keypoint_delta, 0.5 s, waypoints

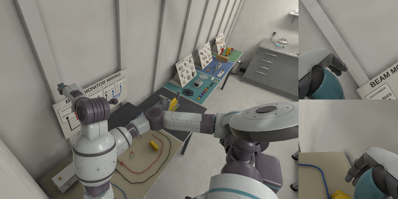R -214 1028 321, 0 100 0, 10 0 -100, 48, tips 21 24 153, 29 92 155, 6 92 155. L -292 503 541, -39 85 36, 62 53 -57, 119, tips 21 14 152, 30 -130 154, 6 -130 154. Base. Camera 1113, 5 64 77, 100 -9 0

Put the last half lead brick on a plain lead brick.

R500539503503501465497501534t500520500i500484500m500484500 L500500500t500500500i500500500m500500500 B500500500
